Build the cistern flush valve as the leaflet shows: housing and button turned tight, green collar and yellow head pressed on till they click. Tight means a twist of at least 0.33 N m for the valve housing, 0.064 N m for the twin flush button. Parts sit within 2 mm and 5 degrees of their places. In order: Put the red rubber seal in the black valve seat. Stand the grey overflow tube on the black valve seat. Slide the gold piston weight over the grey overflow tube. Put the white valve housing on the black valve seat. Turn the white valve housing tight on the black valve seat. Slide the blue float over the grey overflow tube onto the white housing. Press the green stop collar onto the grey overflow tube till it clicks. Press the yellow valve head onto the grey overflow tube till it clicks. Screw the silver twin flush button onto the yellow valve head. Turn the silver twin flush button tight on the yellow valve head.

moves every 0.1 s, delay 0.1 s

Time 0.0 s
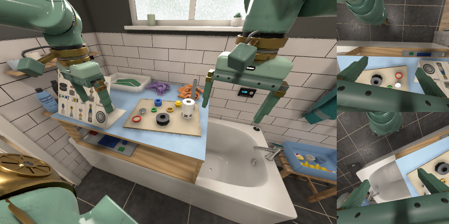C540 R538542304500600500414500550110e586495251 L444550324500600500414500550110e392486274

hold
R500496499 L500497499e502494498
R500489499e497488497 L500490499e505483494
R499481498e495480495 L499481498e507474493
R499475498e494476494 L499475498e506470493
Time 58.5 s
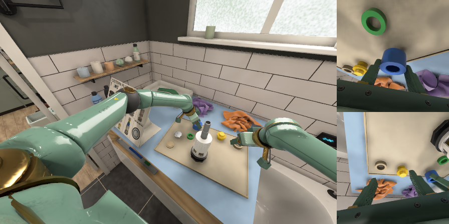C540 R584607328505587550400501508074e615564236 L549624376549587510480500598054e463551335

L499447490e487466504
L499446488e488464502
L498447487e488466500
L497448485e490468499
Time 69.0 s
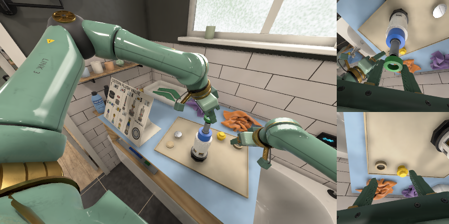C540 R585606328505587550400501508074e615564236 L542572332546588510480500598040e446505330

hold
hold
L500501499
L500504498
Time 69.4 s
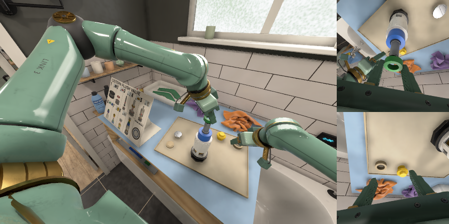C540 R585606328505587550400501508074e615564236 L542572332546588510480500598040e446505330

L499505497
L499505498
L500505499
L500506499
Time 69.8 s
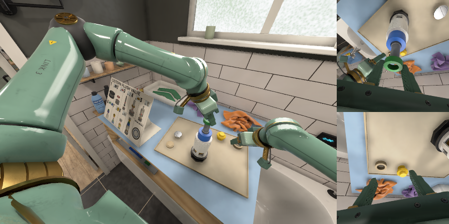C540 R585606328505587550400501508074e615564236 L541574332546588510480500598040e446506330

L500506500
L499505500
L500505499
L500505499
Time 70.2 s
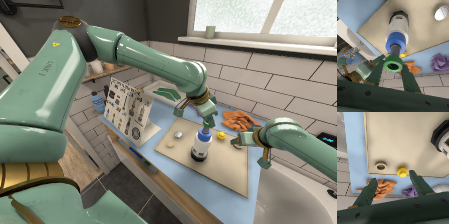C540 R585606328505587550400501508074e615564236 L541577332546588510480500598040e447507331

L500506500
L499506500
L499506499
L500505499
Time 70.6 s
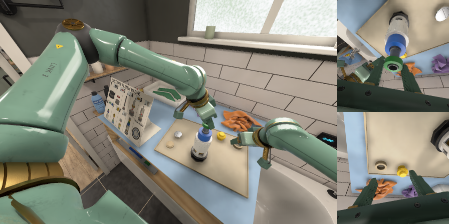C540 R585606328505587550400501508074e615564236 L541579332546588510480500598040e447508331

L500505500
L500505500e501500500
L500505500e501500500
L500505499e501502501
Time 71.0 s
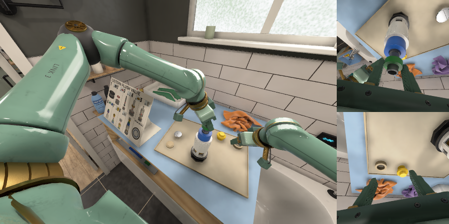C540 R585606328505587549400501508074e615564236 L542581332546588510480500598040e448509331

L499505499e501502501
L499505500e501502501
L500506500e501502501
L500506500
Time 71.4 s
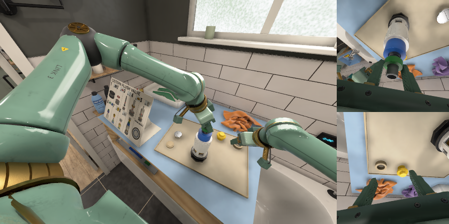C540 R585606328505587550400501508074e615564236 L541584332546588510480500598040e448510332

L500505499
L500505499
L500505500
L500505500
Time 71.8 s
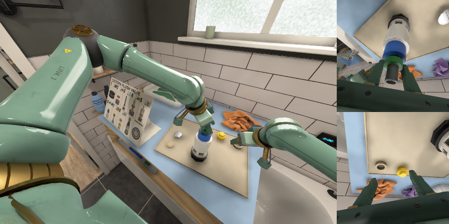C540 R585606328505587550400501508074e615564236 L542586332546588510480500598040e449511332

L499506500
L500505500
L500502500
L500501500
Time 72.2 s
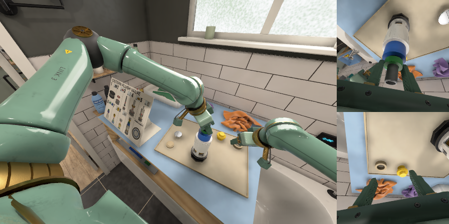C540 R585606328505587550400501508074e615564237 L542587332546588510480500598040e449511333

hold
hold
L500499500500500500500
hold
hold
